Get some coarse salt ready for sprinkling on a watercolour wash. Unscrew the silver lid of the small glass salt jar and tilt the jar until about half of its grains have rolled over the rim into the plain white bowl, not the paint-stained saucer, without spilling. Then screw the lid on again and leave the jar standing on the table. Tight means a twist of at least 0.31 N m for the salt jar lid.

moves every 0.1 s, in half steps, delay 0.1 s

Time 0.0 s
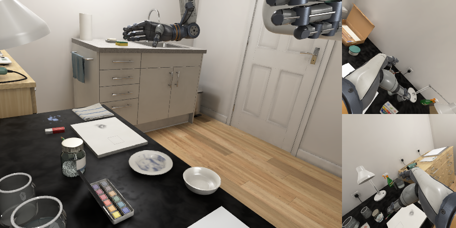C521 R475516461457540419410473535096t515488623i521606624m504606625r487607622l472604602e506442491 L524487318404525515512486598096t515512623i521394624m504394625r487393622l472396602e624510360

hold
R500504500 L500504500
R500516500e500518500 L500518500e500518500
R500534500e500534500 L500534500e499536498
R500546500e500546500 L500546500e501544502
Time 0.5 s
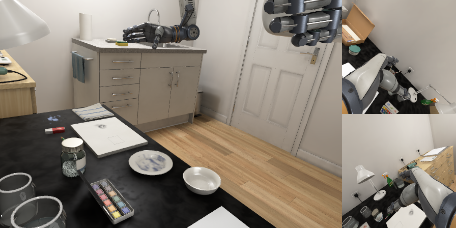C521 R475518461457540419410473535096t515488623i521606624m504606625r487607622l472604602e506444491 L524490318404525515512486598096t515512623i521394624m504394625r487393622l472396602e625511360

R500550500e501550502 L500550500e504542505
R500550500e501548502 L500550500e504542505
R500544500e500544500 L500544500e501542502
R500540500e500540500 L500540500e500542500
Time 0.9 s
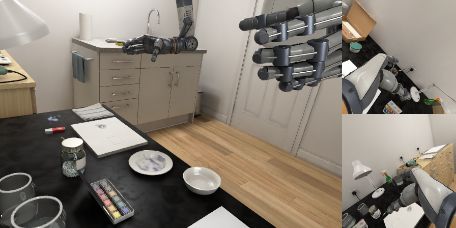C521 R475529461457540419410473535096t515488623i521606624m504606625r487607622l472604602e506454491 L524500318404525515512486598096t515512623i521394624m504394625r487393622l472396602e625521361

R500540500e500540500 L500542500e500542500
R500540500e500540500 L500540500e499542498
R500530500e497530497 L500528500e495542494
L500512500e495526494
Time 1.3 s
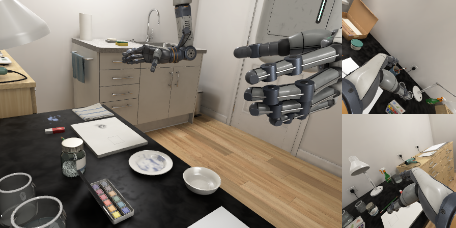C521 R475538461457540419410473535096t515488623i521606624m504606625r487607622l472604602e506463491 L524509318404525515512486598096t515512623i521394624m504394625r487393622l472396602e625530361

hold
hold
hold
hold
R493512482499500498500t500504501i500496501m500496500r500496500l500497502 L497512505492512491500t500496501i500504501m500505500r500505500l500503502
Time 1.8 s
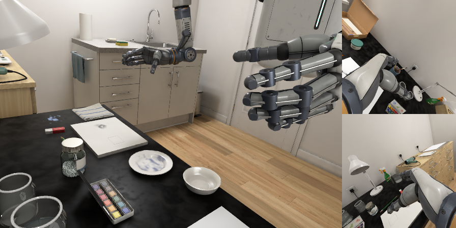C521 R475538461457540419410473535096t515488623i521606624m504606625r487607622l472604602e506465490 L524510318404525515512486598096t515512623i521394624m504394625r487393622l472396602e624533360

R486524465496500495500t500509502m500497500 L492520515483528480500t500494501i500507501m500501500r500506500l500504502
R480532449495498494500t500503501m500496500 L487526522472544474500t500489503i500505502m500503501r500506500l500504502
R475538440495498494500r500499500 L482530528463556469500t500494500i500504500m500505500r500504500
R474540435494500492500m500499500 L482534531456564469500t500496500i500504500m500508500r500505500l500504502
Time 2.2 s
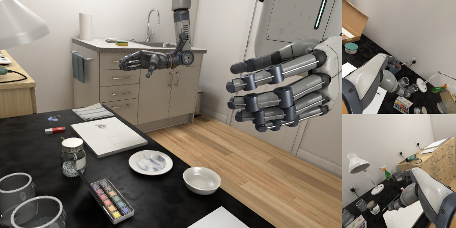C521 R473543454458539418409476535093t515494625i521602625m504603625r488603622l472602604e506468491 L522514322412539528529496596092t515506625i521400626m504396626r488399622l472400604e629529348

R474542435494500492500 L480534532450570472500m500504500r500505500
R474542435494498492500 L480534532448572476500t500499500i500502500m500504500
R474540435494498492500 L482532531446572480500t500486501i500506501m500503500
R474540435494500492500 L482530531447574484500t500499500i500501500
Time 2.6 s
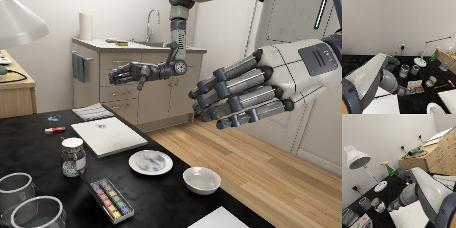C521 R466553438461536415408483535095t515492624i521602625m504602625r488602622l472601604e507481490 L519523330448572546577517562081t515501625i521405626m504404626r488405622l472404606e628511320

R475542437494500492500 L482530531446576489500t500491500i500505500m500502500e442470457
R475542437495498491500 L483528533447576493500t500507499i500498499m500501500e435484474
R475542437496498493500 L483526536449578496500e430490483
R475542437495500494500 L484526534449580499500
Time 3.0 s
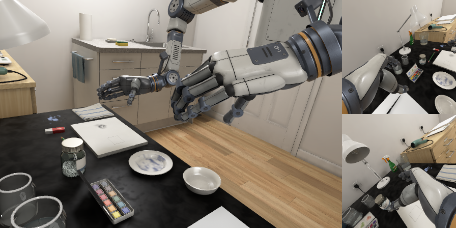C521 R461562424464534413407491534095t515492624i521602625m504602625r488602622l472601604e508493486 L516531337478592533597523502074t515496625i521408626m504406626r488405622l472404606e614506313

R475542437494500492500 L486528533450580500500m500499500
R475542437494500492500 L489526530454576502500
R475542440495500494500 L491522526460570502500
R481534450496500495500e495538457 L494518521469556503500
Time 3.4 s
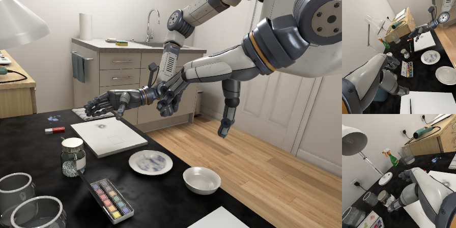C521 R456570412466532411406496534095t515492624i521602625m504602625r488602622l472601604e509503480 L514536342489599511584515448080t515501625i521406625m504406626r488405622l472404606e603505312

R486524465499500496500e496524467 L496512514479542503500
R493512482500500497500 L498506507488524502500
R499504496499500498500
hold
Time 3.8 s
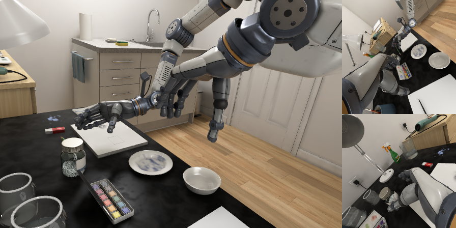C521 R453575404467531411406500534095t515492624i521602625m504602625r488602622l472601604e508509473 L513539345489599497562504422080t515501625i521406625m504405626r488405622l472404606e595503313

hold
R496516480t500505500i500494500m500495500r500495500l500496502 L498504504493512501500
R491530458 L498508510487526500500
R487536448t500504500m500495500r500495500 L496510511486532502500
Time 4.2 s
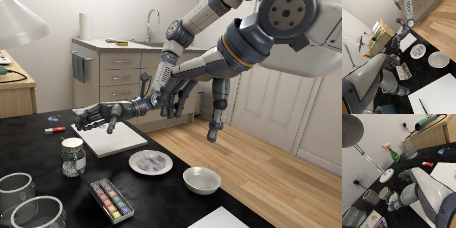C521 R453577403467531411406500534092t515493625i521600625m504601625r488601622l472600604e509511471 L513539345489599495559503420080t515501625i521406625m504405626r488405622l472404606e595503313

R486534446t500504500i500496500m500495500r500495500l500498501 L498510510486532502500
R483530443t500501500i500499500m500499500r500495500l501497502 L498508510486532502500
R482526442t500511501i500494501m500498500r500497500 L498510510486534502500
R485518455t500503500i500499500m500498500 L498510510488534502500
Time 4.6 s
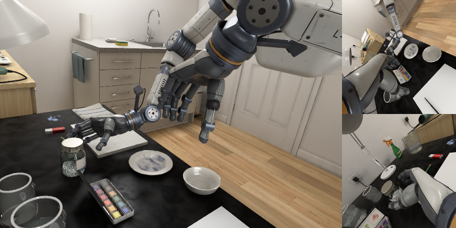C521 R450584391468530410406500534081t515499625i521594625m504595625r488594622l472596607e510519458 L513541347485598487538494408080t515501625i521406625m504405626r488405622l472404606e589502314

R490510469t500510501i500494501m500496500 L499508508488530502500
R493504485t500497499i500502499m500499500 L500504506493518501500
Ri500501499l500499501
Ri500503499
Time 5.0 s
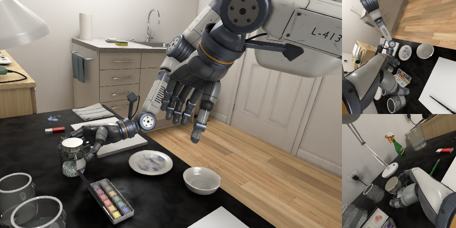C521 R447587383468531411406500534072t515505625i521591626m504592625r488593622l473594607e510522449 L512543348481597483518487403080t515501625i521406625m504405626r488405622l472404606e585501315

Ri500501500l499500500 L500500500500500500500
Rt500506500i500493500m500494500r500494500l500492502 L500500500498502501500
R502502499t500513500i500487500m500488500r500488500l500484502 L500504503494514500500
R500504497t500513500i500487500m500488500r500488500l500484501 L498508507490526501500
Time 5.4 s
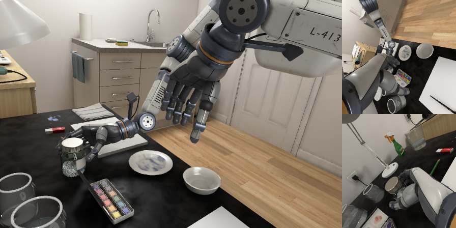C521 R447587383467531411406500534074t515502624i521591625m504592625r488592622l472592608e510522449 L512543348481597483518486403080t515501625i521406625m504405626r488405622l472404606e585501315

Rt500512500i500487500m500488500r500488500l500489500 L497508508490534501500
Rt500499500i500495500m500499500r500492500l500496500 L499508508490534501500
Rt500514499i500495500m500498500r500499500l500503500 L498508507490534501500
Rt501530494i499489498m500495498r500497499 L498508507490534501500
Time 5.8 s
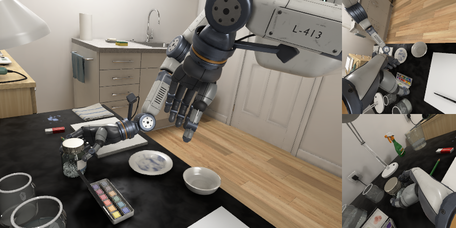C521 R447587383467531411406500534055t515510625i521578625m504581626r488578622l472575609e511522448 L511544350476595481496479402080t515501625i521406625m504405626r488405622l472404606e581500317

Rt503541490i499483497m500491498r500496499 L498508507490534501500
Rt502538490m500490498 L498508507492534499500
Rt502539488i499478495m500486497l500497500 L500508506492534499500
R501500502 L498506507493536498500
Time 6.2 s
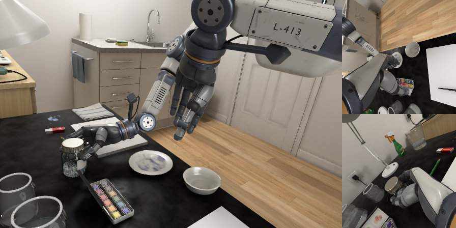C521 R447587383467531411406500534051t517514624i521579625m504582625r487580622l472579609e511522448 L511546352470594481468472410080t515501625i521406625m504405626r488405622l472404606e575498319

R503484500500498500500 L498506504493536498500
R507464496501494502500t501538489 L498506504493534498500
R513450494504484505500e476468549 L500508506493534498500
R523452491505472506500e471462546 L500506506495534497500
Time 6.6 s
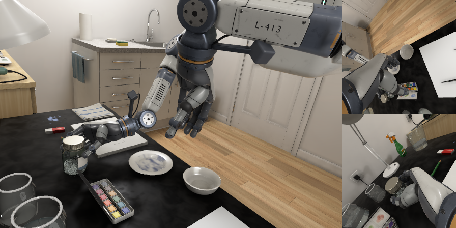C521 R448584383469531410405500532051t517515624i521579625m503582625r487580622l472576609e510520453 L510548353467593484448468421080t515501625i521406625m504405626r488405622l472404606e571497321

R530458485505466509500 L498504504496534498500
R538466480505464509500 L497504503497534497500
R546470477505464509500t500538488r501494499 L498504501496536495500
R553476473506466508500 L500504503499536496500
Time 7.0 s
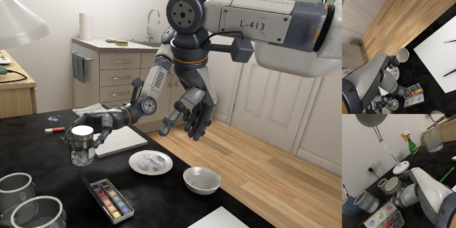C521 R457574379491534406401492506051t516515624i521578625m503582625r487580622l472576609e504511462 L510549354466594490426467441080t515501625i521406625m504405626r488405622l472404606e566495324

R556480470505466509500 L500504503499536496500
R562482468505464509500 L498504501500534494500
R564488467506464508500 L497502500500528494500
R565490466506466508500 L499500498500522497500
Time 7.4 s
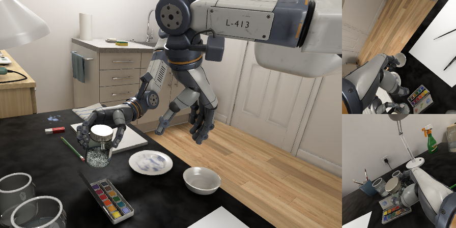C521 R468570373511538408402487483051t514514624i521578625m503582625r487580622l472576609e502509463 L510550354468595498414469460080t515501625i521406625m504405626r488405622l472404606e563494327

R568492466505466509500 L500500500499512498500
R570494464505464509500
R567496464506464508500e482490476 L500500500500500500500
R562498465506466508500e481490472
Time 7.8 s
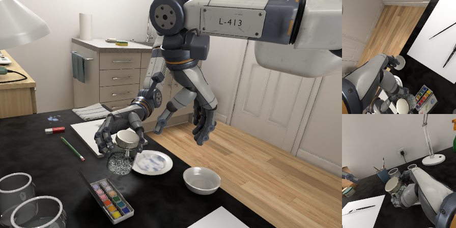C521 R484569366532543415411482458051t514514624i521578625m503582625r487580622l472576609e500507462 L510550354469595501409471469080t515501625i521406625m504405626r488405622l472404606e562493328

R560498465506466508500
R557500468506466508500
R546498474504470507500
R533498483502478506500
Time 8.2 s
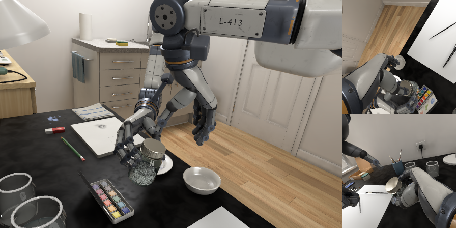C521 R499569358551549430428480434051t514514624i521578625m503582625r487580622l472576609e495505454 L510550354469595501409471469080t515501625i521406625m504405626r488405622l472404606e562493328

R516498491503488503500
hold
hold
hold
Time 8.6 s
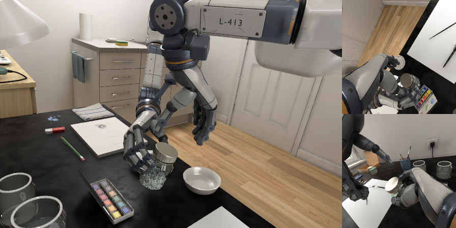C521 R503569356556551434434479428051t514514624i521578625m503582625r487580622l472576609e495504452 L510550354469595501409471469080t515501625i521406625m504405626r488405622l472404606e562493328

hold
hold
L489516499t500497500i500504500m500503500r500504500l501506502
R500500500 L479530500498500501500t500496500i500506500m500505500r500505500
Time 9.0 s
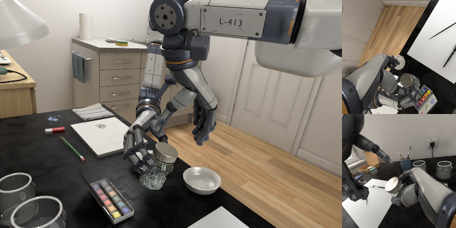C521 R503569356556551434434479428051t514514624i521578625m503582625r487580622l472576609e495504452 L510550354469595501409471469080t515501625i521406625m504405626r488405622l472404606e562493328

L479538500t500496500i500505500r500505500l500504502
L482538500t499500500i500501500m500500499
L489534499t500491500i500505500m500502499e486500517
L492524499t500498500i500501500m500502500e489496512
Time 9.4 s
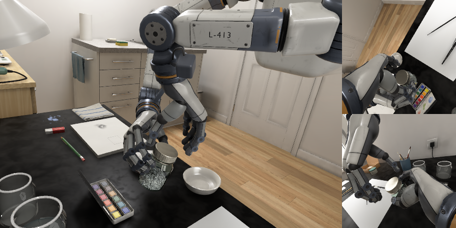C521 R503569356555551434434479428051t514514624i521578625m503582625r487580622l472576609e495504452 L505558354469595501410471469072t515497625i521411625m504409625r488411622l472409609e558495334

L494510500t500492500i500504500m500503500e494498505
Lt500502500i500498500m500501501
L500502500i500498500
hold
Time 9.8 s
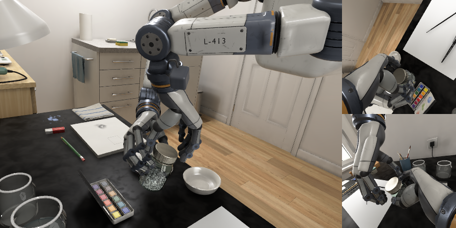C521 R503569356556551435434480428051t514514624i520578625m503582625r487580622l472576609e495504452 L504560354469595500410470469064t515492625i521414625m504412625r488411622l472409609e557494335

Lt500496500i500507500m500506500r500506500l500505501
Lt500490500i500512500m500512500r500512500l500512501
Lt500489500i500512500m500512500r500512500l500512500
Lt500489500i500512500m500513500r500512500l500509499
